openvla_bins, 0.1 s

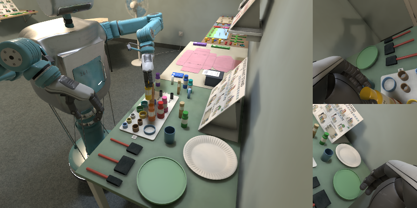R -208 35 527, 1 80 61, 100 4 -6, 41, tips 15 19 124, 21 75 126, 4 75 125. L -43 -102 850, 2 79 61, -16 -60 79, 21, tips 15 -29 124, 21 -65 125, 4 -64 125. Base. Camera 1419, -1 -79 -61

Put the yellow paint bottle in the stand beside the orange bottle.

128 128 128 128 128 128 109 128 128 128 128 128 128 128 128 128 121 141 137 128 130 130 16 128 128 128 128 128 128 128 128 128 128 128 128
